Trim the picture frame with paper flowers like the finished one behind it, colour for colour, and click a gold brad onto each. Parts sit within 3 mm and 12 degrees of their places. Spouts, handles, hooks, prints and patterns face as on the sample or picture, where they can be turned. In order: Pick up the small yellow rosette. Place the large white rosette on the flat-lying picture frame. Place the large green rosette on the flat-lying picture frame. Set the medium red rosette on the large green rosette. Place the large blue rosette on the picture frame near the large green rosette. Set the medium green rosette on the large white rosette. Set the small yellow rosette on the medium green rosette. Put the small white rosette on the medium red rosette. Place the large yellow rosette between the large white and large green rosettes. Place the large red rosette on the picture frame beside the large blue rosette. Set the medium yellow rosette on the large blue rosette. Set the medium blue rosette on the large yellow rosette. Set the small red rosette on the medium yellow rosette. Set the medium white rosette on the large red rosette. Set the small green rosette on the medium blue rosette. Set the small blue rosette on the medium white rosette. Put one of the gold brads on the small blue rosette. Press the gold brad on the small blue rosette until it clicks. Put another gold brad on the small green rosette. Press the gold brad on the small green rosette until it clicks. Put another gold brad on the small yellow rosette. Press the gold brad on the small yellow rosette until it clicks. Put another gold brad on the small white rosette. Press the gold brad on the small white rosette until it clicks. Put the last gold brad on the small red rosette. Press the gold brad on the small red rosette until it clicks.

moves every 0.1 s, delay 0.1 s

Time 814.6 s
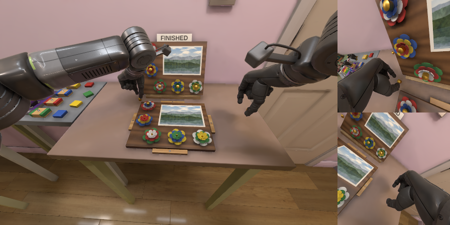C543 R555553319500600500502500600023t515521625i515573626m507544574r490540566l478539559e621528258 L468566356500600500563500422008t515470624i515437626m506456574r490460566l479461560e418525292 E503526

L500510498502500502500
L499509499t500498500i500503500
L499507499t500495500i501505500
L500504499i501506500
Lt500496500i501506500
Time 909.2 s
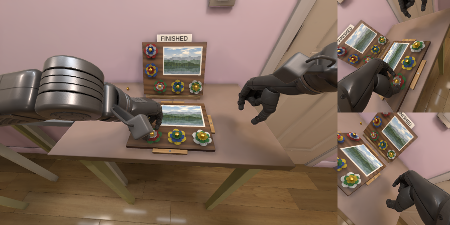C543 R555554312500600500481500598026t515519624i515575626m506543574r490540566l479539560e625531252 L487566307502600503442504419017t515476624i515431625m506457574r490460566l479461559e393529280 E503526

hold
L499499498500502500500t500499500
L499498498500504500500
L499497498
L499496498
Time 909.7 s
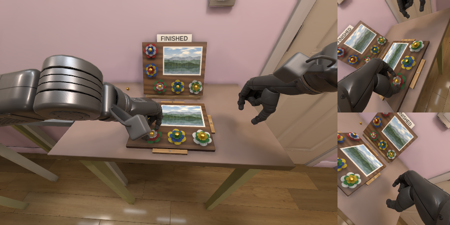C543 R555554312500600500481500598026t515519624i515575626m506543574r490540566l479539560e625531252 L487566307502600503439504421016t515475624i515431625m506457574r490460566l479461559e392530279 E503526

L499494498
L499491500t500497500i500502500
L495489507499499500500t500495500i500504500
L491489515499498500500i500504500
L485492526500496500500t500497499m500500499
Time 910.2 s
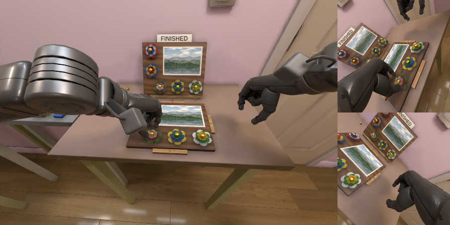C543 R555554312500600500481500598026t515519624i515575626m506543574r490540566l479539560e625531252 L486562308502600502440503420011t515472624i515434625m506457574r490460566l479461559e392529279 E503526

L481495534500495501500t500498499i500503499m500500498r500500498l500500499
L478498540500494501500t500499500i500501500m500499500r500501500l501500500e496504498
L476499544500493500500t500499500i500502500m500500499r500500499l500500499e497502498
L475499545500493500500i500501500m500500498r500500498l500500499e500504501
L476498544500493500500t500501500i499500500m500500501r500500501l500500501e502504503
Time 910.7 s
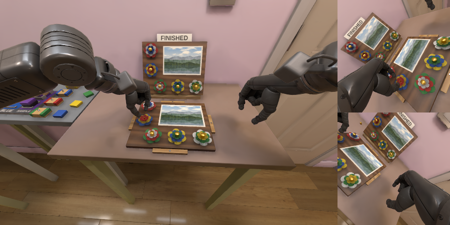C543 R555553312500600500481500598026t515519624i515575626m506543574r490540566l479539560e625531252 L475560328501600501448502415007t515469624i515437625m507457573r490460565l479461559e390531277 E503526

L476499544500493500500i500499500
L476499545500494501500
L476499545500494501500
L476499544500493500500
L476498544501493500500
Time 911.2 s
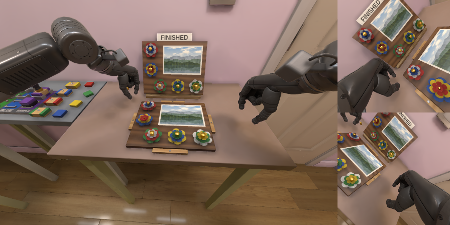C543 R555553312500600500481500598026t515519624i515575626m506543574r490540566l479539560e625531252 L463560351500600500458500409009t515470624i516436625m507456574r490460566l479461560e394532281 E503526

L476499544501493500500e516499512
L478501541501494501500e518500513
L479504538500495501500e519501512
L484509529500496500500
L488511521501496500500
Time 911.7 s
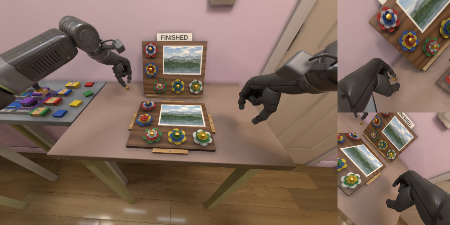C543 R555553312500600500481500598026t515519624i515575626m506543574r490540566l479539560e625530251 L451562373500600499468499405009t515470624i516436625m507456574r490460566l479461560e402533287 E503526

L493511511
L497508505
hold
hold
L500499498
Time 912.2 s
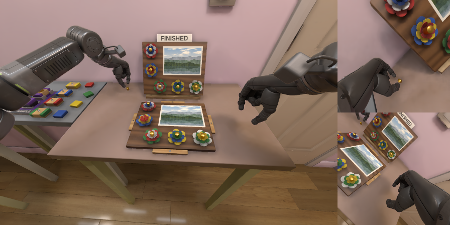C543 R555553312500600500481500598026t515519624i515575626m506543574r490540566l479539560e625531252 L449566378500600500470500405009t515470624i516436625m507456574r490460566l479461560e404535288 E503526

hold
hold
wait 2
L501499499
hold
hold
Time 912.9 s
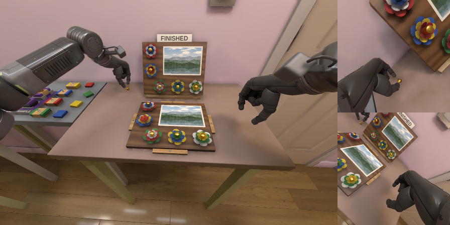C543 R555553312500600500481500598026t515519624i515575626m506543574r490540566l479539560e625531252 L449567378500600500470500405009t515470624i516436625m507456574r490460566l479461560e404535288 E503526

hold
L500502498502500499500
L501506498504500499500
L500509499
L500508499t500498500i500502500
L500506499t500496500i500504500
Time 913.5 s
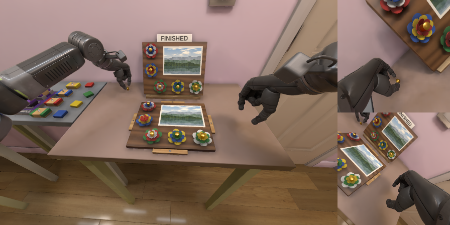C543 R555553312500600500481500598026t515519624i515575626m506543574r490540566l479539560e625531252 L449570378501600503470504405009t515470624i516436625m507456574r490460566l479461560e401537287 E503526

L500504499
Lt500497500i500504500
Lt500497500i501504500
Lt500497500i501504500
Lt500498499i500503499r500500499l500500499
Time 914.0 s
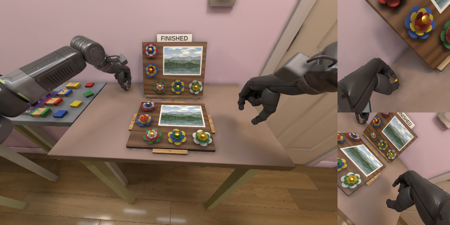C543 R555553312500600500481500598026t515519624i515575626m506543574r490540566l479539560e625531252 L449571378501600503470504405002t515466624i516441626m507456574r490460566l479461560e401538287 E503526

Lt500494498i500506498m500500497r500500497l500500497
Ll501500497
Lt501493498i501507498m500500497r500500497
L500498499m500500497r500500497l501499497
L500495499m500500497r500500497
